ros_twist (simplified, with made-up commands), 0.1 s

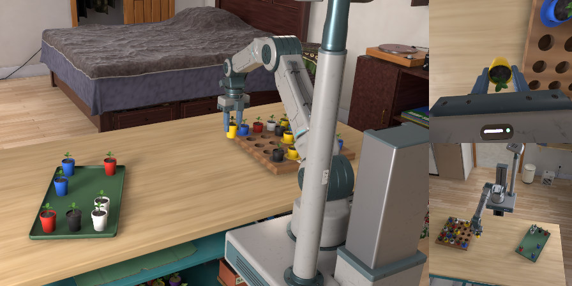R 674 -85 109, -1 1 -100, 8 -100 -1, 40. Base. Camera -780 771 779, 81 -44 -40, -46 -89 3

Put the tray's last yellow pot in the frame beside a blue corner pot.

twist: {linear: {x: 0.073, y: -0.228, z: -0.001}, angular: {x: -0.01, y: -0.03, z: -0.02}}
gripper: {position: 0.030}
cmd_vel: {linear: {x: 0.000, y: 0.000}, angular: {z: 0.00}}
